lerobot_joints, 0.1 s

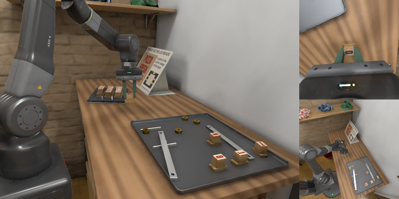R joints -26 25 94 -3 59 -37, 485 128 94, 4 -3 -100, -90 43 -5, 29. Torso joints 444. Base. Camera 78 -677 365, 51 80 -31, 85 -52 5
{"j1.pos": -26.4, "j2.pos": 25.4, "j3.pos": 93.8, "j4.pos": -2.8, "j5.pos": 59.5, "j6.pos": -36.5, "grip.pos": 26, "t1.pos": 443.7, "forward.pos": 0.0, "left.pos": 0.0, "turn_left.pos": 0.0}

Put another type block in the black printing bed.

{"j1.pos": -33.2, "j2.pos": 26.7, "j3.pos": 92.0, "j4.pos": -3.4, "j5.pos": 59.8, "j6.pos": -28.9, "grip.pos": 0, "t1.pos": 443.7, "forward.pos": 0.0, "left.pos": 0.0, "turn_left.pos": 0.0}
